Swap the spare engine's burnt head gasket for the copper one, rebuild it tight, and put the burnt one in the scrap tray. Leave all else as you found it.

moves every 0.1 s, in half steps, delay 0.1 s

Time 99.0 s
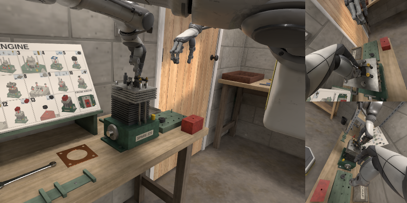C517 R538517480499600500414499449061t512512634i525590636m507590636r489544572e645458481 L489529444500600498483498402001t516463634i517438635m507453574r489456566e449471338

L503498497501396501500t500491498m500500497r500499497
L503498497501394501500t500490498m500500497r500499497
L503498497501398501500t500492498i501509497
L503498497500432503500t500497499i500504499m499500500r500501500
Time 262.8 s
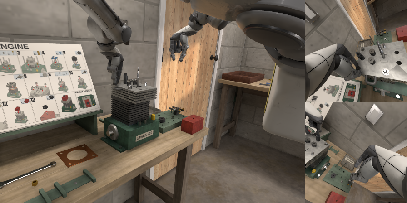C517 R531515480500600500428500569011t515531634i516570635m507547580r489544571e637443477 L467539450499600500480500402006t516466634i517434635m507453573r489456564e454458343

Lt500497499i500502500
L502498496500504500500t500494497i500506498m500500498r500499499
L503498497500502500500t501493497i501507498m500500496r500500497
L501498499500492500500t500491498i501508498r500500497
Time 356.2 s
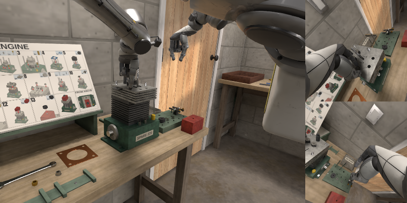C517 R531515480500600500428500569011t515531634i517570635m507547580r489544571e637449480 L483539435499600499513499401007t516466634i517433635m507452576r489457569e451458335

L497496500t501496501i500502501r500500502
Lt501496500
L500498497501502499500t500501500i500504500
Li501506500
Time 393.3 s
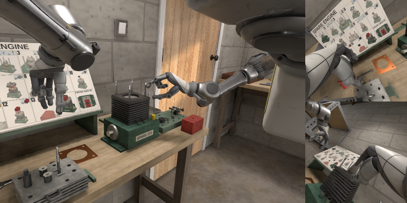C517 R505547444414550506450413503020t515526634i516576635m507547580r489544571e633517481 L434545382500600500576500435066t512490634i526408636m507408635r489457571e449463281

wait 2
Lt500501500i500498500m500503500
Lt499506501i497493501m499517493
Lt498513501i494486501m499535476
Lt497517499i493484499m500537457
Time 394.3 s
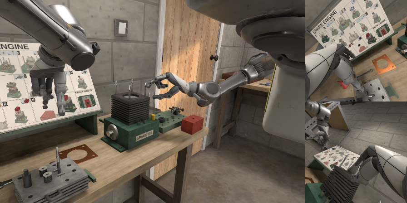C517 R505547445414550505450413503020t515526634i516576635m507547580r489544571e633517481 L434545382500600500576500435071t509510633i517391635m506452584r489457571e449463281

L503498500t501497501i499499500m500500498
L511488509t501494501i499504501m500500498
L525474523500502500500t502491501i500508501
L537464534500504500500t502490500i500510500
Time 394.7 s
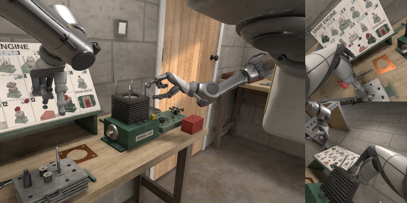C517 R505547445414550505450413503020t515526634i516576635m507547580r489544571e633517481 L435544383500600500576500435069t509507634i516391635m506453581r489457571e449463282

L543458539500504500500t502491500i500510500
L544456544t502491498i500509498
L544456544500504500500t502491494i500510494
L545458545t503490492i500510491
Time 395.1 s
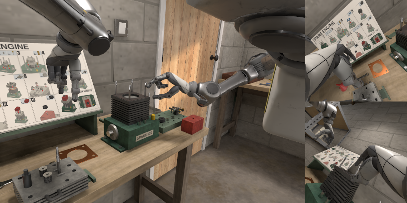C517 R505547445413550506450413503020t515526634i516576635m507547580r489544571e633517481 L443536391500600500575500434049t511494634i516405635m507453580r489457571e448460289

L545458545500504500500t502491490i500509490e500474555
L548464548500504500500t502491494i500509494
R501498499 L548468548500504500500t502491497i501509498
L548476548t501493499i501510500
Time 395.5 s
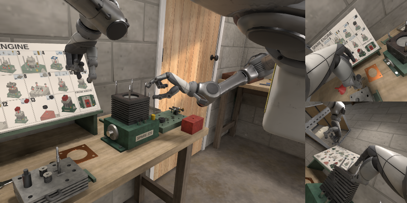C517 R505547445413550506450413503020t515526634i516576635m507547580r489544571e633517481 L452528401500600500573500432029t514481623i517419624m507453580r489457571e448455299

L547480547i501505500
L545486545t501497500i501505500e505488564
L545488545t500496500i500503500e508488564
L545492545t501496500e510494565
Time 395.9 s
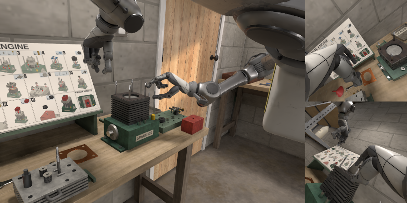C517 R505547445414550506450413503020t515526634i516576635m507547580r489544571e633517481 L462524412500600500572500431018t516474622i518428624m507453580r489457571e448452312

L545496545t500498500e510498565
L545498545t500495499i501507498m500500499r500500499
L545502545t500498500i500501500m500499500r501500500
L544502546i500499500m500500501r500500501
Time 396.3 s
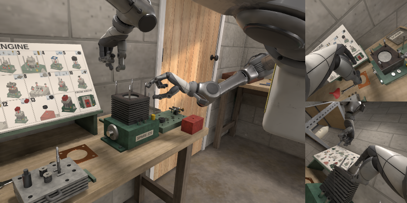C517 R505547445413550505450413503020t515526634i516576635m507547580r489544571e633517481 L471524422500600500572500431011t516470622i518431624m507453580r489456571e450451325

L544502546m500500501r500500501
L545504545e521502563
L544508544
L545524545504500496500
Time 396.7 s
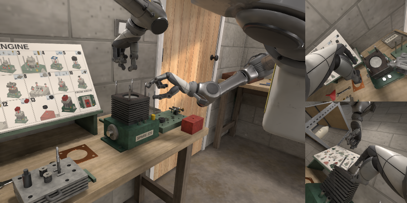C517 R505547445413550505450413503020t515526634i516576635m507547580r489544571e633517481 L481525432500600500572500431011t517469622i518430624m507453580r489456572e454452339

L544546544509500492500
L534560533510500490500
L522562520509500492500e498552524
L511560509
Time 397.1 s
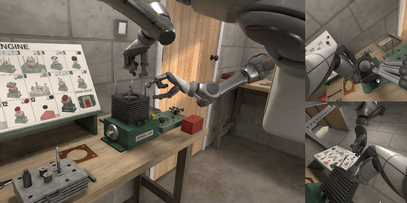C517 R505547445413550505450413503020t515526634i516576635m507547580r489544571e633517481 L490533442505600504572499431011t517469622i518430624m507453580r489456572e457459350

L504554502
L502554496
L502554496
L500544497
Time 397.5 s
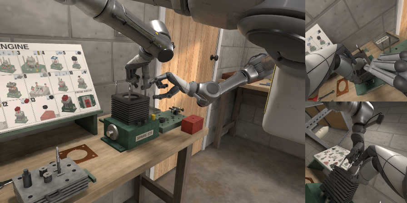C517 R505547445413550505450413503020t515526634i516576635m507547580r489544571e633517481 L491545443507600505572499431011t517469622i518430624m507453580r489456572e456468352

L500532497
L500520497
L500518497e499510501
L500510497
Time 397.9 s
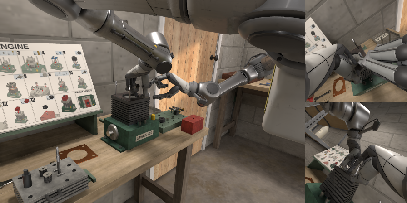C517 R505547445413550505450413503020t515526634i516576635m507547580r489544571e633517481 L491553443507600506572499431011t517469622i518430624m507453580r489456572e456475353

L500502497
hold
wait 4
L499498496
hold
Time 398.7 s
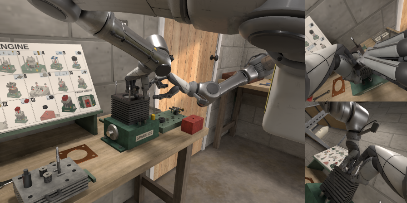C517 R505547445413550505450413503020t515526634i516576635m507547580r489544571e633517481 L491555443507600506572499431011t517469622i518430624m507453580r489456572e456475354

hold
hold
Lt500496500i500504500
Lt501495500i501505500
Lt501495500i501505500
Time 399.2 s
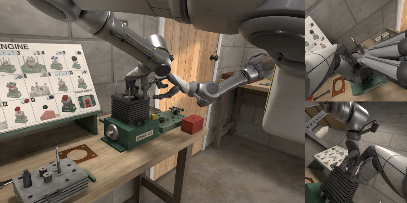C517 R505547445413550505450413503020t515526634i516576635m507547580r489544571e633517481 L491555443507600506572499431008t517467622i518432624m507453580r489456572e456475354

Lt500499500i500501500
Lt500496499i500503499m500500499r500500499
Lt500494498i500504498m500500496r500500497
L500498497500502500500r500500497
L500498497500504500500t501493498i501505498m500500496r500500497
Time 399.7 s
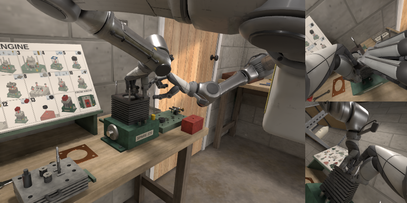C517 R505547445413550505450413503020t515526634i516576635m507547580r489544571e633517481 L491555443507600506572499431007t517467623i518434624m507453578r489456570e456475354

Lt501493498m500500497r500500497
L500498497500498500500t501493498m500500497r500500497
Lm500500497r500500497
hold
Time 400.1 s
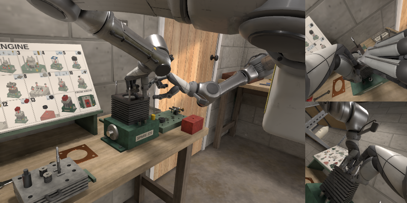C517 R505547445413550505450413503020t515526634i516576635m507547580r489544571e633517481 L491555443507600506572499431007t517466623i519434624m507453573r489456566e456475353

Lm500500497r500499497
hold
hold
Lm500499499r500499499
L499494499499500499500
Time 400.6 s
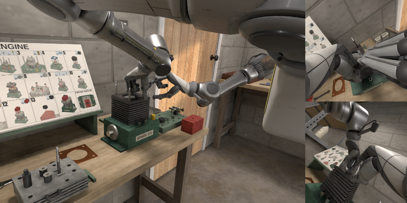C517 R505547445413550505450413503020t515526634i516576635m507547580r489544571e633517481 L491555443507600506572499431007t517466623i519434624m507453570r489455562e456475353

L499492499497500497500
L499490499499500496500
L499490499497500494500
L500490497496500496500
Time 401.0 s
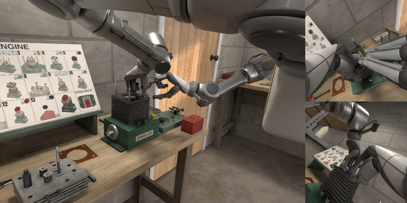C517 R505547445413550505450413503020t515526634i516576635m507547580r489544571e633517481 L491554443509599504572496431005t517465622i519435623m507452569r489455562e456474353

L500488497496500496500
L500488497495500494500
L499488499495500494500
L499488499494500494500
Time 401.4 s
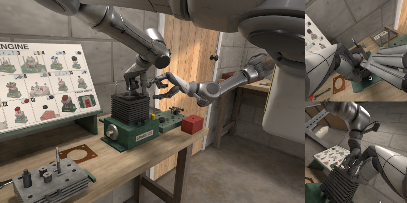C517 R505547445413550505450413503020t515526634i516576635m507547580r489544571e633517481 L491552443513599500572491431005t517465622i519435624m507452569r489455562e456472353

hold
hold
hold
R487496498
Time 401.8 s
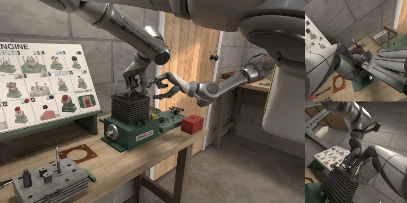C517 R505547445413550505450413503020t515526634i516576635m507547580r489544571e633517481 L491551443515599498572488431005t517465622i519435624m507452569r489455562e456471353

R475496499
R470496501
R476496501
R482496501
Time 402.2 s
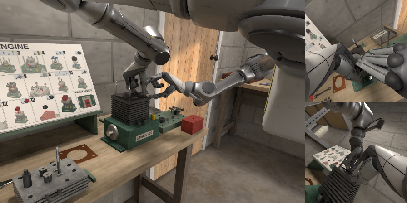C517 R500546445413550505450413503020t515526634i516576635m507547580r489544571e629519481 L491551443515599498572488431005t517464622i519435624m507452569r489455562e456471353

R484498501
R484498501
R486498500
R490496498
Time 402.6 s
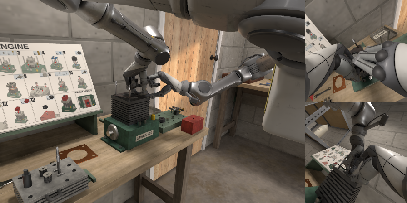C517 R497546446413550505450413503020t514525634i516576635m507547580r489544571e626519481 L491551443515599498572488431005t517464622i519434624m507452569r489455562e456471353

R494494497
R496494498
R499496499t500502500e493494501
Rt500503500
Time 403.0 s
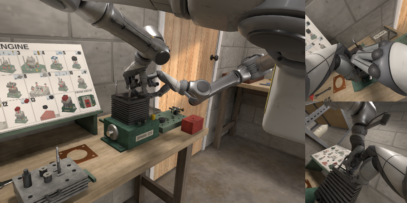C517 R496546446414550505450413503022t514523634i516576635m507547580r489544571e625520481 L491551443515599498572488431005t517464622i519435624m507452569r489455562e456471353

Rt501504500
Rt501504500 Lt500496499i500504499
Rt501504500 Lt500499500i500501500
Rt501505500 Lt500501500i500499500
hold
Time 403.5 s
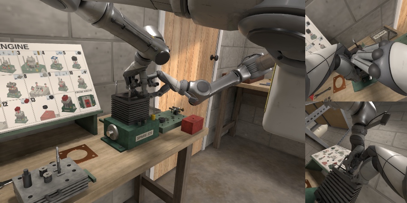C517 R496546446413550505450413503021t514524634i516576635m507547580r489544571e625519481 L491551443515599498572488431005t517464622i519434624m507452569r489455562e456470353

Lt500502500i500498500
hold
Lt500503500i500496500
Lt499503500i499496500
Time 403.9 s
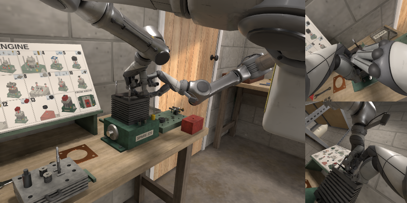C517 R496546446413550505450413503019t515526635i516576635m507547580r489544571e625519481 L491551443515599498572488431008t517466622i519432624m507452569r489455562e456470353

hold
Lm500501505r500501504
Lm500501507r500501506
Rt500501499 L500498497500502500500i500501500m500501507r500501506
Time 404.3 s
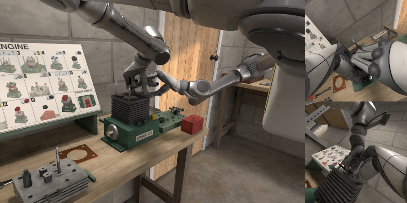C517 R496546446413550505450413503018t515527635i516576635m507547580r489544571e625519481 L491551443515599498572488431012t516469622i518429624m507453573r489455564e456471353

Lm500500505r500501505
Lm500500504
Rt500499500 L500494497500498500500r500500502
L500480497r500500501
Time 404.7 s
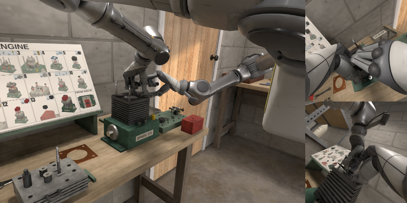C517 R496546446413550505450413503018t515527634i516576635m507547580r489544571e625519481 L491551443515599498571488431011t516469622i518429624m507454579r489457570e456471353

L501466499t500499500i500501500
L496460501
R499498496500502500500 L487462510e504474499
R496498493500508503500 L468474527501500501500e508484509
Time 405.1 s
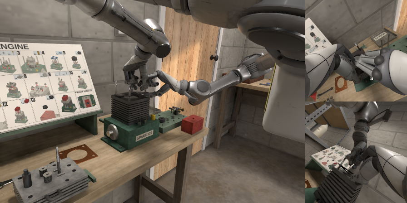C517 R496546446413550506450413503019t515526634i516576635m507547580r489544571e625519481 L490544444515599498572488431011t517468622i518430624m507454580r489457571e456467352

R492498488501516504500 L451488544e508500514
R488500484504524507500 L441496554e511512523
R485500476503528509500i501498500 L439498555e511516523
R484500468503528509500i501497500 L455510545504500502500t502487498e511524526
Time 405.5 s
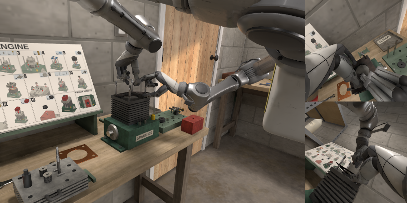C517 R494546445413547517454412509020t515526634i516577635m507547580r489544571e622525479 L480542453515599498571488431017t515475624i518430624m507454580r489457571e458465354

R485500478504530510500 L472526526t501496499e508524520
R488500481503526509500 L488536511t500499500e505530517
R490500487503518506500i500498500 L496538501
R496500493503512506500i500499500 L500534497t500501500
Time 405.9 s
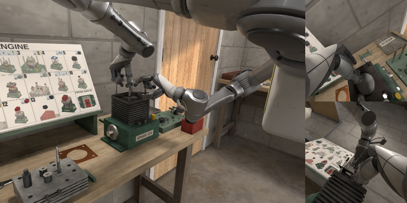C517 R491546442416541534462409516019t514526634i516575636m507547580r489544571e614537472 L474548459514599499571489431010t517468622i518430624m507454580r489457571e459469358

R501502499503510506500t500499500i500498500 L500526497
R503504500504510504500t500504499i500496499 L501520499
R501506499504508504500t501512498i502487497m500500498r500500498 L501514499
R501506499501508504500t502523493i503477492m500500496r500500497 L500508497
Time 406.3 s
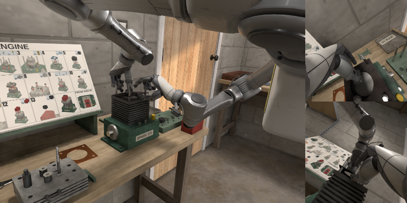C517 R491547442417538541466407516015t515528633i517572635m507547580r489544571e611542469 L474554459514599499571489431011t517468622i518430624m507454580r489457571e459474359

R501504499501508504500t502524492i504477491r500500497 L500502497
R500502497504508504500t502525490i504481491m500500497r500500497
R500500497504508504500t502526488i502486493m500500497r500500497
R500502497503508506500t502525488m500500497r500500497
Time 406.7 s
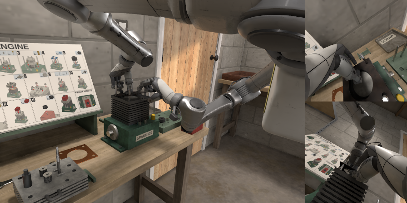C517 R491548443419534547470406517000t517540631i519552628m507547575r489544567e610545466 L474554459514599499571489431011t517469622i518430624m507454580r489457571e459475359

R501504499503508506500t503529487i504482491m500500497r500501497
R500506497504508504500t503528488i503481490m500500497r500501497
R500506497504510504500t502527487m500500497r500501497
R500506497501508504500t502528486m500500497
